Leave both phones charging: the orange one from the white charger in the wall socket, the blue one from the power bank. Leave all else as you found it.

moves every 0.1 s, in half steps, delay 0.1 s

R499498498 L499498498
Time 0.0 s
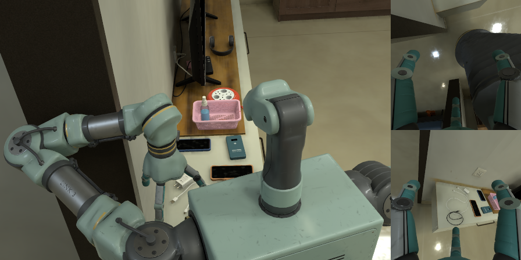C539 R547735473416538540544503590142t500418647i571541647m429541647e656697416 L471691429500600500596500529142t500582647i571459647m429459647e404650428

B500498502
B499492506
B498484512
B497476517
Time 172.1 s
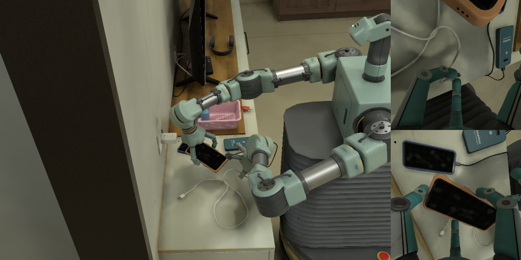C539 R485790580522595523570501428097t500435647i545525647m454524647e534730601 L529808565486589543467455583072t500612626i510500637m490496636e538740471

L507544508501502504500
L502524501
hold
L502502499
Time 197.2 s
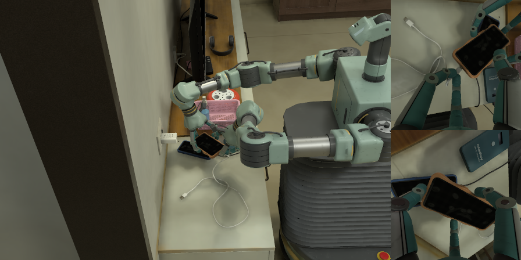C539 R489799604531595491551476418097t500432647i545523647m453521647e537739632 L507791577460590518461465585050t500585646i506497647m493498646e530719499

L493502512
L493502512
L494500514
Rt500506500
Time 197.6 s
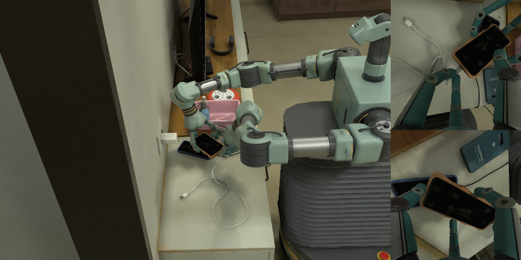C539 R488799605531595492551476418097t500431647i544522648m453520647e537739632 L507791578460590518460466585051t500585646i506495647m494496646e530719500

hold
Rt500508501i479495496
Rt500513502i479498497m523500497
Rt500518504
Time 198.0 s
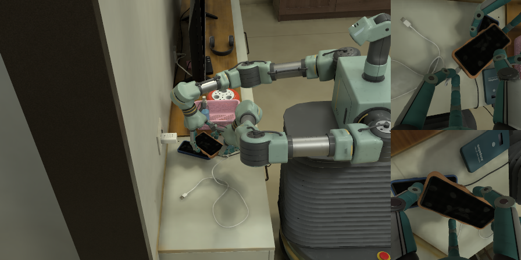C539 R489799605531595492551476418098t500426645i544519647m453517647e537739632 L506792578460590518461466585051t500585646i506495647m494496646e530719500

Rt500521505
hold
L495500506
hold
Rt500510499 L495504506
Rt500512498 L495504506
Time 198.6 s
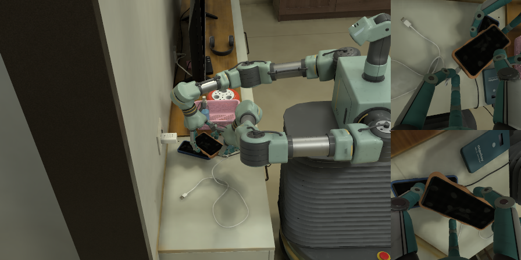C539 R488799605531595492551476418098t500428647i544520648m453518647e538739632 L506792578460590518461466585051t500585646i506495647m494496646e530719500

Rt500515498 L493506506
Rt500518501
Rt500521504
Rt500524507 Li497504496m504503497
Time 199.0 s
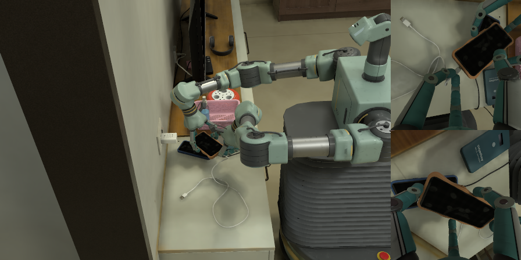C539 R488799605531595492551476417098t500428643i543520648m452517647e537739632 L506793578460590518461466585051t500585646i506495647m494496646e530720500

Li497506495m506505495
Li497507494m507507493
Li493512492m508511491
Li489516490m510514491
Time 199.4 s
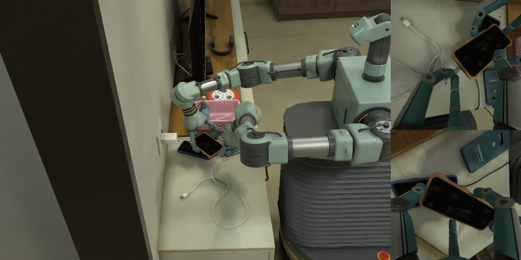C539 R488799605531595492551476417097t500430647i543522648m452518647e537739632 L506793578460590518460466585053t500585646i508493646m495494645e530720500

Li489516491m511516491
hold
hold
Rt500509498
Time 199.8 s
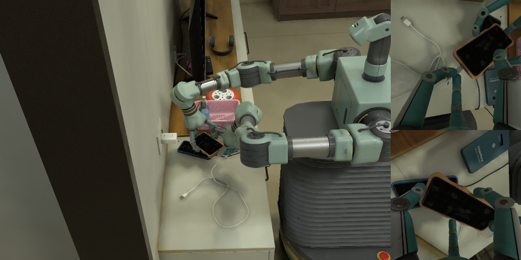C539 R488799606531595492551476417098t500429648i543521648m452518647e537739632 L506793578460590517460466585050t500585646i508499644m495500643e530720500

Rt500510497
Rt500512496 L491496513
Rt500517499 L489498514i493496500m502495501
Rt500522503 L488496514i488493499m503492501
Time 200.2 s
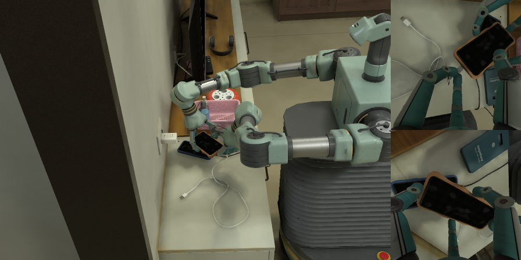C539 R488799605531595491551476418099t500426643i543519647m452516647e537739632 L506793578460590518460466585050t500585646i509501644m495501643e530720500

Rt500524507 L489498514i485494498m504492501
L491500513i484503494m507501498
L493500512i485514490m510514494
Li485518488m511520492
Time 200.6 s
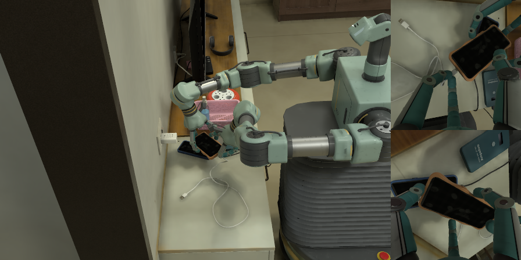C539 R488799605531595492551476417098t500429646i542522648m451518647e537739632 L505793580460590518461466585062t500585646i505485649m493485648e530720501

hold
hold
hold
L491498513
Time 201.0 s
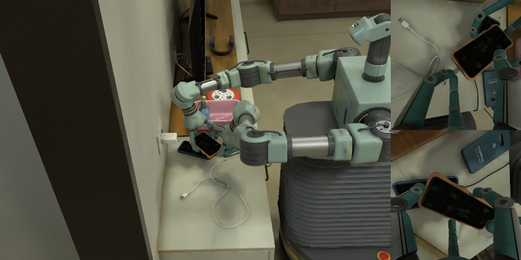C539 R488799606530595492551477417098t500428646i542521648m451518647e538739632 L505793580461590517460466585056t500585646i506491648m493491647e530720502

L490498516
L489498520
Rt500511501 L488498522m509512494
Rt500513501 L488498522
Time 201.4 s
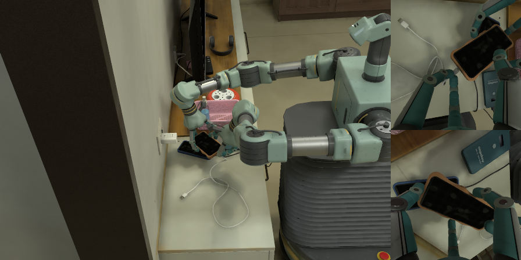C539 R488799606530595493551477417098t500427646i542520648m451516647e538739632 L504793580461591517460467585056t500585646i506490648m493491647e530720503

Rt500518501 L488498522
Rt500525503 L489498518
Rt500532504
Rt500535504
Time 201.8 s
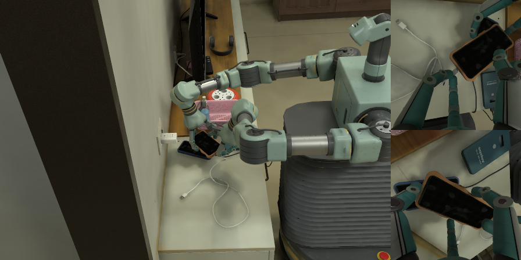C539 R488799606530595493551477417099t500424644i542517647m451514647e538739632 L504793582461591517460467585058t500585646i506488648m493489648e530720504

hold
hold
hold
L491498517
L489498520
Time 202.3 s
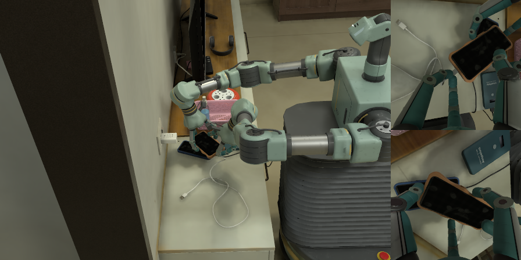C539 R488799606530595493551478417098t500427646i542520648m451516647e538739632 L503793582461591517460467585058t500585646i506488648m493488647e530720504

hold
L492498515
Rt500512502 L497498505
Rt500515502 L505496494
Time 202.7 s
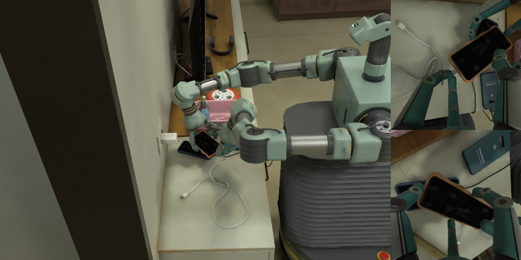C539 R488799607530595493551478417098t500427646i542520648m451516647e538739632 L503793582461591516460467585060t500585646i506487649m493487648e530720505

Rt500519503 L511494486
Rt500524504 L515494479
Rt500528504 L515494479
Rt500529504m523499497 L513494481
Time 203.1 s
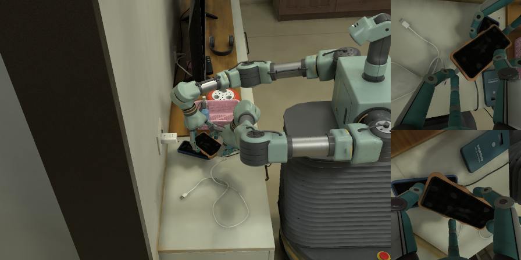C539 R488799605531595492551476418097t500429646i544521648m452518647e537739632 L505792579460590518461466585052t500585646i506494647m493494647e530720501

L512496484
L509496489
Lm509506495
L501498498i484504490m509506495
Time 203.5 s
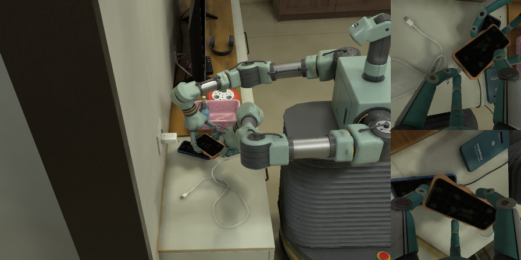C539 R489799604531595491552476418096t500436649i544526648m453525647e537739632 L507792576460590518461465585049t500585646i506499646m493499646e530719498

Lm509507495
hold
Li486504492m509507494
Lm510507494
hold
L501498502
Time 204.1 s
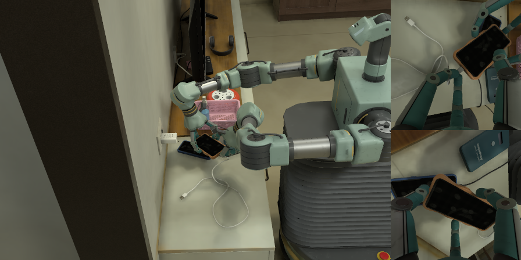C539 R489799604531595491552476418096t500436649i544526648m453525647e537739632 L507792575460590518461465585048t500585646i503500645m492501646e530719497

L502498499
L505496496
L507496494
L507496494
hold
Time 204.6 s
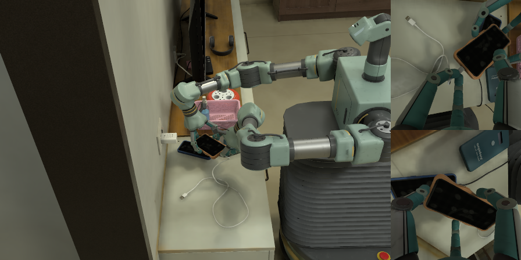C539 R489799604531595491552475418096t500437649i545527648m454526647e537739632 L508791575460590519461465585049t500585646i503502644m492503646e530719496

L503498497
hold
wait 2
Li510494502m491495500
Li509495500
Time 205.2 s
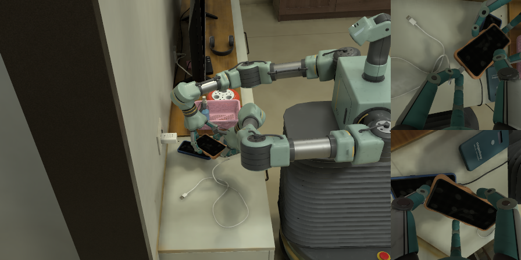C539 R489799603531595491552475418096t500438649i545527648m454526647e537739632 L508791574460590519461465585049t500585646i503503644m492503646e530719496

Li509495500m491495500
Li509494500m490494500
Li513492503m494497501
Li508494503m498497501
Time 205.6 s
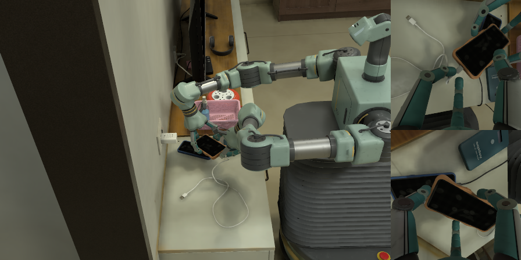C539 R489799603531595490552475418096t500439649i544529648m453527647e537739631 L508791574460590519461465585060t500585646i512498644m483498645e530719496

Li503496503m501496501
Li499497501m502495501
Lm502496500
Lm501497500
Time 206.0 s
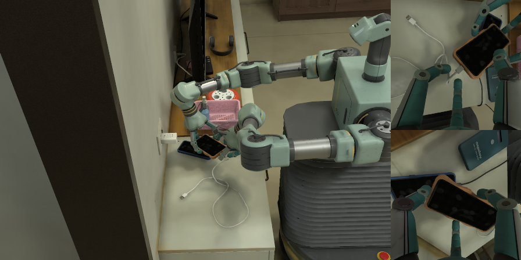C539 R489799603531594490552474418096t500439649i544529648m453527647e537739631 L508792574460590519461465585068t500585646i519491647m481493647e530719496

hold
hold
L512476492m500499500
L520458484
R504496499499496502500 L520446469504494501500
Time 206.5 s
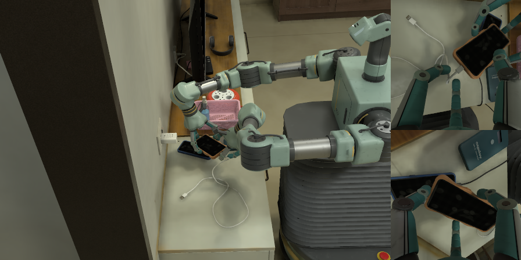C539 R489799603531594490552474418096t500439649i544529648m453527647e537739631 L509791574460590519461465585068t500585646i518490647m482490647e530719495

R505496494499492504500 L510452455506488500500
R510498484500484506500 L492470446510482499500
R513500475498476509500 L478486440512480498500
R517502466500466513500 L471498438515478500500
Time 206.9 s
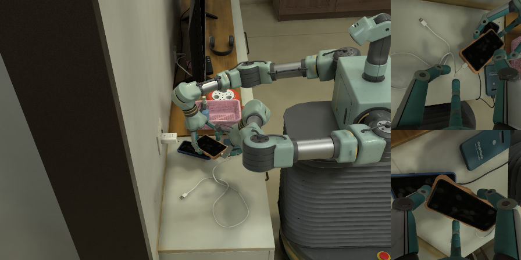C539 R489799602530595491556475421096t500439649i544529648m453527647e538740632 L510783567458589519456462581068t500585646i518490647m482490647e531714488

R518502461498460515500 L468500436515476500500
R519500459499458517500 L469502438515476500500
R521502458496458516500 L467502439515476500500
R521502458496458516500 L467502439515476500500
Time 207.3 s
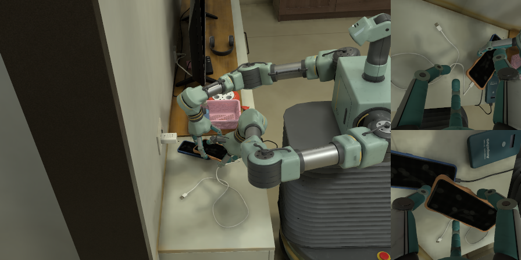C539 R492800596523597497574481435096t500439649i544529648m453527647e539743634 L505783556456587521445455571068t500585646i518490647m482490647e534717475

R519502459498458515500 L466502437515476500500
R519502459499458517500e508532491 L467500439515476500500
R519502459499458517500 L469502438515476500500
R521504460496458516500 L467500439515476500500
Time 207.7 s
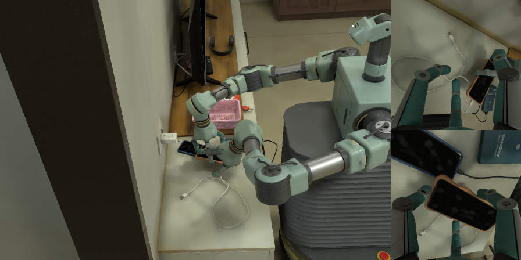C539 R495801589513599500590488457096t500439649i544529648m453527647e540747634 L498784546453586522436450558068t500585646i518490647m482490647e538721464

R520504463498460515500 L467502439515476500500
R519514471497462511500 L471500444515478500500e526514455
R514522485497466509500 L475500453513482500500
R510532499497468505500 L487500470506488500500
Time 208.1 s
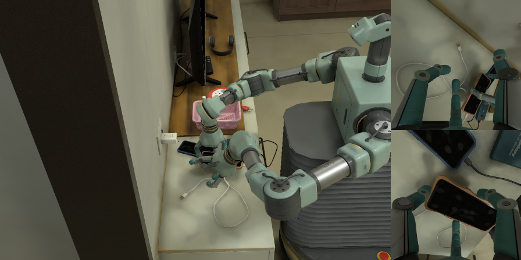C539 R497803582503600502598497481096t500439649i544529648m453527647e542752634 L492784535450584523428445543068t500585646i518490647m482490647e543725455

R509536508497472503500 L494498487
R507538508498476501500
R505536509498482501500
R504530505
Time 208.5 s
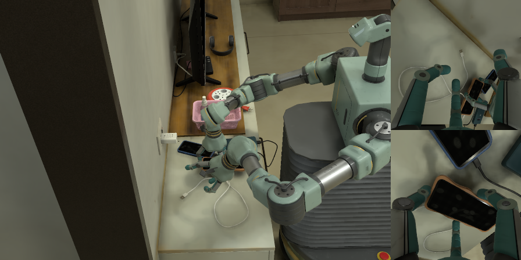C539 R499810583501600500600499499096t500439649i544529648m453527647e545759634 L490785531449583523426444537068t500585646i518490647m482490647e544725452

R503524503
R502512501501498502500
hold
hold
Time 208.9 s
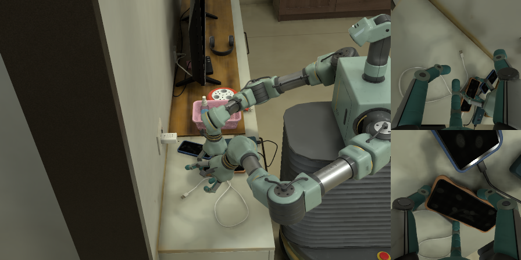C539 R499815583501600500600499504096t500439649i544529648m453527647e547762634 L490784531449583523426444538068t500585646i518490647m482490647e544725452

hold
Rt500479495i511506500m492505500
Rt500470491i516509499m488507500
Rt500465486i519511497m485510499
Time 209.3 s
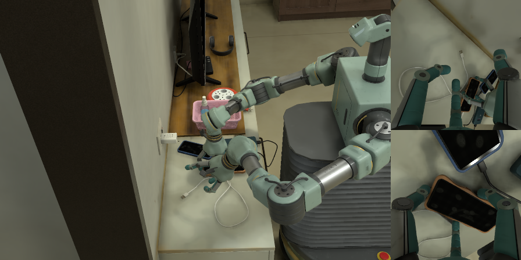C539 R499815583501600500600499504105t500431648i547530648m451528647e547762634 L490784531449583523426444538068t500585646i518490647m482490647e544725452

R500500500t500484494i508504498m492505499
Rt500509504i497497500m501499499
R502498499t500520508i493494501m505497500
Rt500520506i494494501m504497500
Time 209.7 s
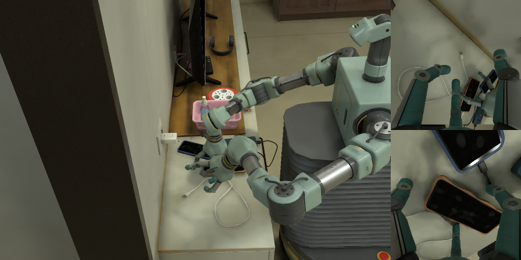C539 R499815583500600500600500504131t500414643i558536647m443533647e547763634 L490785531449583523426444538068t500585646i518490647m482490647e544725452

Rt500512502m502498500
Ri499498500
Rt500503500m501499500
hold
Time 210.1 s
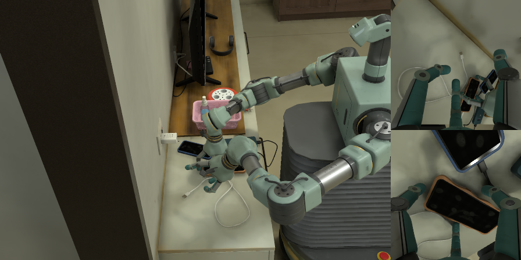C539 R499815583500600500600500504114t500430647i554531647m446531647e547763634 L490785531449583523426444538068t500585646i518490647m482490647e544725452

hold
R501474502
R499452498498498501500
R488438489496492507500
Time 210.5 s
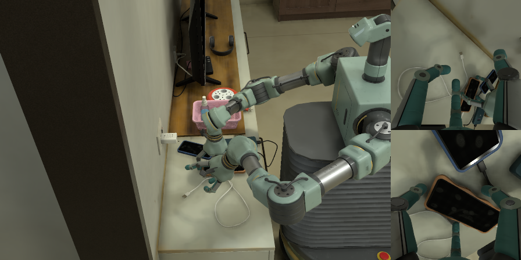C539 R499813583500600500600500504112t500431647i553531647m446531647e547762634 L490785531449583523426444538068t500585646i518490647m482490647e544725452

R480446475493482512500
R470462463493474519500
R464478457492470521500
R463488453490468524500
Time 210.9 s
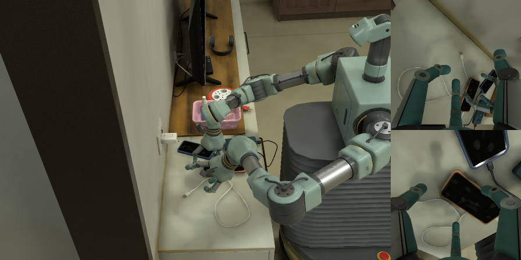C539 R495805579492600496599508515112t500431647i553531647m446531647e545758634 L490784531449583523426444538068t500585646i518490647m482490647e544725452

R461492453488468524500
R461492453489468526500
R462492455489468526500
R462492455489468526500
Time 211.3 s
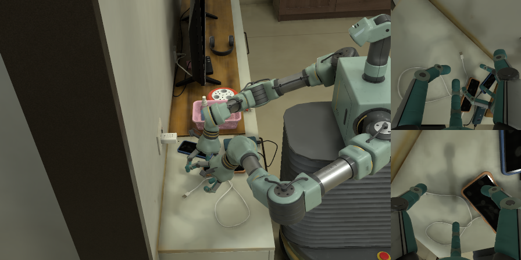C539 R487804570479597487591524533112t500431647i554531647m446531647e545762629 L490785531449583523426444538068t500585646i518490647m482490647e544725452

R462492455488468524500e508522471
R462492455488468524500
R462492455490468524500
R462492457490468524500
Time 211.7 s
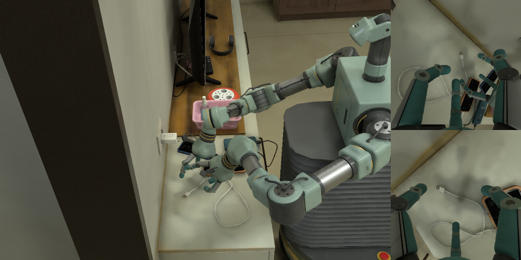C539 R480803561470592476579539548112t500431647i554531647m447531647e546765624 L490784531449583523426444538068t500585646i518490647m482490647e544725452

R465492458490470524500
R471494467491476519500
R475492474494480514500
R482490480
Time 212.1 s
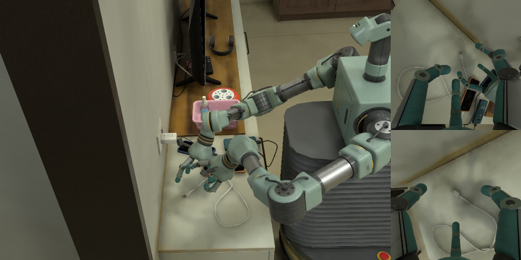C539 R474803555460585465565553555112t500431647i554531647m447531647e548768622 L491784531449583523426444538068t500585646i518490647m482490647e544725453

R488490487504488499500
hold
hold
hold
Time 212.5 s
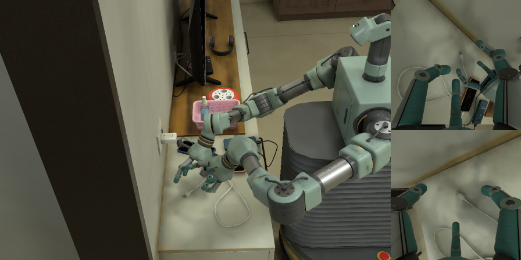C539 R473802553456581461561559553112t500431647i554531647m447531647e549770622 L490785531449583523426444538068t500585646i518490647m482490647e544725453

R506500500
R516512506
R516528506
R514534504
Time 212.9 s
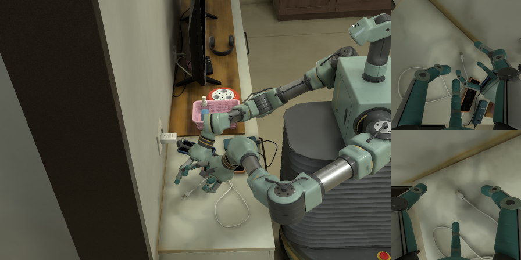C539 R474804553459583462560556557112t500431647i554531647m447531647e549770622 L490785531449583523426444537068t500585646i518490647m482490647e544725452

R507524502
hold
hold
R502498501
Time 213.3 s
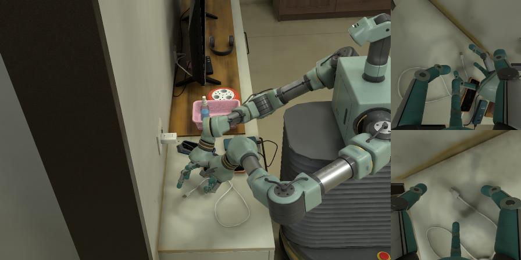C539 R475808554462585463561553559112t500431647i554531647m447531647e549771622 L490785531449583523426444538068t500585646i518490647m482490647e544725452

hold
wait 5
Rt500515500i482490500m518490500
Ri480489501m519489502
Ri482490502m518490502
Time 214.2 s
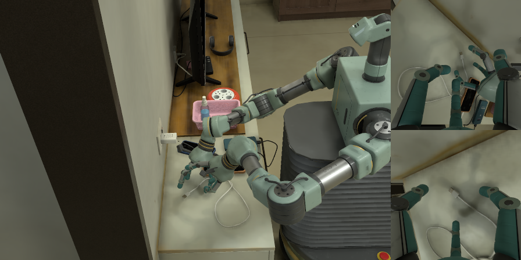C539 R475808554462585463561553559095t500439647i546526647m454526647e549771622 L490785531449583523426444538068t500585646i518490647m482490647e544725452

Ri484491501m516491501
Ri484491500m516490499
Ri483490498m517490498
Ri487492498m513492498
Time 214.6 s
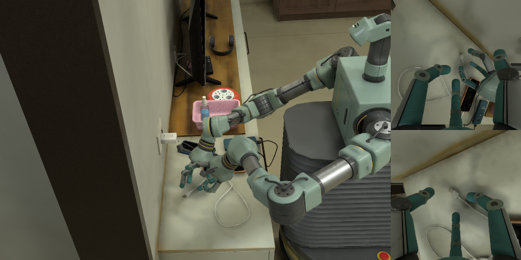C539 R475808554462585463561553559059t500446647i525515649m475515648e549771622 L490785531449583523426444538068t500585646i518490647m482490647e544725452

hold
hold
R494506495505502494500
R486516489508504491500
